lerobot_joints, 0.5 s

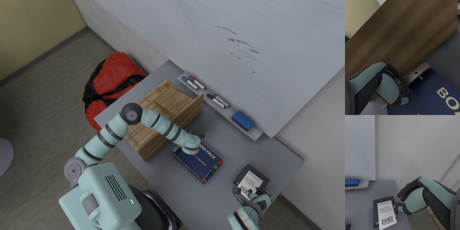R joints 76 96 -33 122 101 -94 129, 548 -301 1035, 32 39 -87, 77 -64 0, 13, tips 12 26 104, 18 52 105, 3 52 105. L joints 124 31 -112 87 -112 108 -45, 541 85 816, 9 -7 -99, 8 -99 8, 8, tips 15 -24 90, 15 -53 92, 5 -37 53. Torso joints 131. Base. Camera 307 -203 1872, 26 37 -89, 72 -69 -8
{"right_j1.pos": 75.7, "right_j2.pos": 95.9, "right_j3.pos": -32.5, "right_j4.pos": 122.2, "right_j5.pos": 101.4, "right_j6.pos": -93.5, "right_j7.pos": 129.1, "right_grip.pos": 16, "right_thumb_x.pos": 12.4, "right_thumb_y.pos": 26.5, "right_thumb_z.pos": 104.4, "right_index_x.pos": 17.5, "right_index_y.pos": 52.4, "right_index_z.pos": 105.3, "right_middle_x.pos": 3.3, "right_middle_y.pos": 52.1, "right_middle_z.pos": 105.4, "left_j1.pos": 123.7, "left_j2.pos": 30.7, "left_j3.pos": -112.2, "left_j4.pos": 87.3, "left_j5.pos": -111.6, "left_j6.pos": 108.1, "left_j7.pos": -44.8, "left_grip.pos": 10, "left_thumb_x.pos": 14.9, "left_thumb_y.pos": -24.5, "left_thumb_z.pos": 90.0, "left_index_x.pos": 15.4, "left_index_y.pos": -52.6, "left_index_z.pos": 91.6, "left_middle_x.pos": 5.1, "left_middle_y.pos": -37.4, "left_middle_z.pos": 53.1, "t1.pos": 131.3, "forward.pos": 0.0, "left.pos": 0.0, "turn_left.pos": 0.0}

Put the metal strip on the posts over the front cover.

{"right_j1.pos": 75.6, "right_j2.pos": 95.9, "right_j3.pos": -32.5, "right_j4.pos": 122.1, "right_j5.pos": 101.4, "right_j6.pos": -93.4, "right_j7.pos": 129.0, "right_grip.pos": 16, "right_thumb_x.pos": 12.5, "right_thumb_y.pos": 26.8, "right_thumb_z.pos": 104.0, "right_index_x.pos": 17.5, "right_index_y.pos": 52.6, "right_index_z.pos": 105.3, "right_middle_x.pos": 3.3, "right_middle_y.pos": 52.3, "right_middle_z.pos": 105.1, "left_j1.pos": 123.6, "left_j2.pos": 30.9, "left_j3.pos": -112.3, "left_j4.pos": 89.2, "left_j5.pos": -113.2, "left_j6.pos": 106.6, "left_j7.pos": -42.9, "left_grip.pos": 0, "left_thumb_x.pos": 15.1, "left_thumb_y.pos": -28.4, "left_thumb_z.pos": 88.8, "left_index_x.pos": 16.1, "left_index_y.pos": -46.9, "left_index_z.pos": 89.2, "left_middle_x.pos": 5.1, "left_middle_y.pos": -37.4, "left_middle_z.pos": 53.1, "t1.pos": 131.2, "forward.pos": 0.1, "left.pos": 0.2, "turn_left.pos": 0.0}
